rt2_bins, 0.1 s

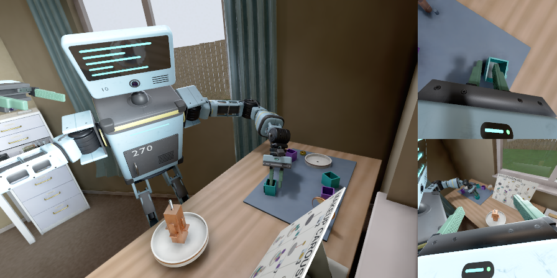R 342 -266 547, 48 81 -34, 87 -49 6, 110. L 520 373 55, 29 -44 -85, -84 -55 0, 24. Base. Camera 965 -141 589, -81 42 -40, 51 85 -14

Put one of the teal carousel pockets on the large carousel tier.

0 128 128 128 128 128 128 0 128 128 128 128 128 128 211 128 128 128
